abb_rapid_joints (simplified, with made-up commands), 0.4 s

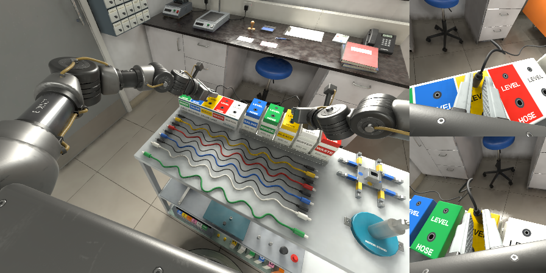R joints 94 30 -117 99 -23 -38 -56, 704 -144 149, 78 25 -58, 31 -95 0, 16. L joints 80 35 -103 72 -15 0 -92, 765 198 100, 64 -50 -58, -62 -79 0, 16. Torso joints 745. Base. Camera 123 24 615, 59 20 -78, 32 -95 0
T_ROB_R: MoveAbsJ [94.5,30.4,-116.6,98.6,-22.9,-38.1,-55.5], v10, fine, tool0;
T_ROB_R: g_MoveTo 15.7;
T_ROB_L: MoveAbsJ [80.0,34.9,-102.9,71.5,-15.2,-0.4,-92.1], v10, fine, tool0;
T_ROB_L: g_MoveTo 15.7;
Set_torso [745.3];
Set_base [0.0,0.0,0.0];

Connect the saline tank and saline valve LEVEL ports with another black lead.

T_ROB_R: MoveAbsJ [103.4,35.7,-118.4,108.3,-33.8,-22.3,-55.4], v200, fine, tool0;
T_ROB_L: MoveAbsJ [89.7,39.9,-108.6,78.1,-30.0,10.4,-96.6], v200, fine, tool0;
Set_base [0.1,0.0,0.0];
